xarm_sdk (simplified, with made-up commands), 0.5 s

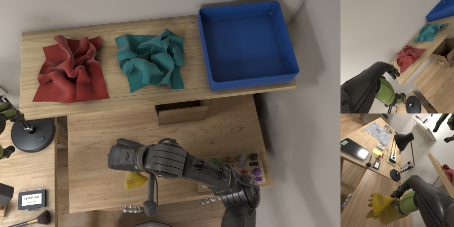R 425 -66 243, 11 1 -99, 38 92 5, 4, tips 13 31 125, 26 48 125, 7 52 126, -10 43 56, -22 42 51. L 500 134 442, 21 -3 -98, -92 34 -21, 48, tips 15 -15 124, 24 -78 125, 6 -78 125, -9 -41 66, -21 -39 60. Base. Camera 277 -144 1044, 31 -8 -95, -22 -98 1
right.set_servo_cartesian([424.6, -66.3, 242.9, 177.3, 5.4, 157.3])
right.set_gripper_position(32)
right.move_thumb(12.7, 31.3, 124.9)
right.move_index(25.7, 47.8, 124.9)
right.move_middle(6.6, 51.9, 125.9)
right.move_ring(-10.1, 42.7, 55.7)
right.move_little(-22.0, 42.0, 50.9)
left.set_servo_cartesian([500.4, 134.1, 441.7, -167.7, 2.5, -109.8])
left.set_gripper_position(424)
left.move_thumb(14.7, -15.3, 124.1)
left.move_index(23.8, -78.2, 125.4)
left.move_middle(6.5, -78.2, 125.1)
left.move_ring(-9.5, -40.5, 65.8)
left.move_little(-21.2, -39.1, 59.5)
base.move(0.0, 0.0, 0.0)

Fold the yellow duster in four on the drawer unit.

right.set_servo_cartesian([425.0, -143.8, 325.8, 173.0, 9.1, 138.2])
right.set_gripper_position(0)
right.move_thumb(19.0, 65.9, 110.8)
right.move_index(18.2, 33.4, 117.4)
right.move_middle(4.6, 36.0, 116.7)
right.move_ring(-10.2, 42.5, 55.8)
right.move_little(-21.4, 41.3, 51.2)
left.set_servo_cartesian([500.6, 133.8, 441.7, -167.8, 2.5, -109.8])
left.set_gripper_position(425)
left.move_thumb(14.8, -15.2, 124.1)
left.move_index(23.8, -78.7, 125.4)
left.move_middle(6.5, -78.1, 125.7)
left.move_ring(-9.5, -40.7, 65.8)
left.move_little(-20.9, -39.1, 59.0)
